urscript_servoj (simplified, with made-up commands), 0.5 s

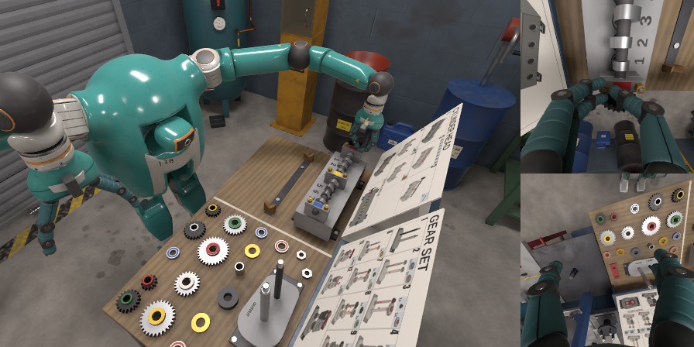R joints 125 85 -84 96 -62 107 131, 418 -319 1205, 0 1 -100, 0 100 1, 126, tips 0 -75 146, 12 74 147, -12 74 147. L joints 84 76 -71 61 -82 89 -166, 538 495 976, 0 -1 -100, -99 -17 1, 2, tips 0 11 145, 12 -10 147, -12 -6 146. Torso joints 472. Base. Camera 845 -343 1629, -49 52 -70, 72 69 1
right: servoj([2.1832, 1.4833, -1.4638, 1.6698, -1.0826, 1.8671, 2.2777])
right: rq_move(0)
right: set_thumb([0.000, -0.075, 0.146])
right: set_index([0.012, 0.074, 0.147])
right: set_middle([-0.012, 0.074, 0.147])
left: servoj([1.4746, 1.3210, -1.2472, 1.0587, -1.4312, 1.5554, -2.9055])
left: rq_move(251)
left: set_thumb([0.000, 0.011, 0.145])
left: set_index([0.012, -0.010, 0.147])
left: set_middle([-0.012, -0.006, 0.146])
set_torso([0.472])
set_base([0.000, 0.000, 0.0000])

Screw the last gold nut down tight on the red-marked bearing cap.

left: servoj([1.4776, 1.3167, -1.2503, 1.0513, -1.4304, 1.5560, -2.7165])
left: rq_move(255)
left: set_thumb([0.000, 0.009, 0.144])
left: set_index([0.012, -0.009, 0.146])
left: set_middle([-0.012, -0.005, 0.146])
set_base([0.000, 0.000, 0.0001])
